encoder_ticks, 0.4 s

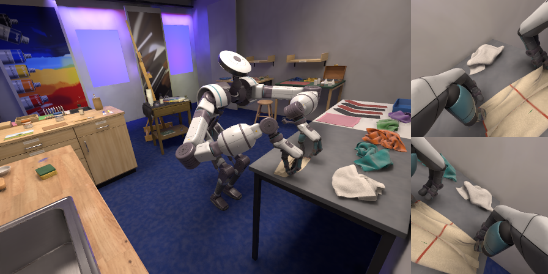R joints 82 54 -37 116 50 -82 36, 752 -267 841, 1 1 -100, 99 14 1, 0, tips 21 47 154, 30 63 155, 6 59 154. L joints 123 27 -89 110 52 -86 84, 741 -59 845, -2 0 -100, -100 0 2, 20, tips 21 -38 153, 30 -78 154, 5 -78 154. Torso joints 280. Base. Camera 1107 -1068 1407, -72 57 -41, 65 76 -8
2983,2661,1622,3372,2622,1111,2461,0,21,47,154,30,63,155,6,59,154,3451,2356,1036,3302,2637,1065,3006,20,21,-38,153,30,-78,154,5,-78,154,280,0,0,2048

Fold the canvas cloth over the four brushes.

2969,2673,1630,3394,2602,1131,2471,0,24,68,147,29,49,150,6,55,152,3451,2356,1036,3302,2637,1065,3006,20,22,-38,153,30,-78,154,5,-78,154,280,0,0,2048
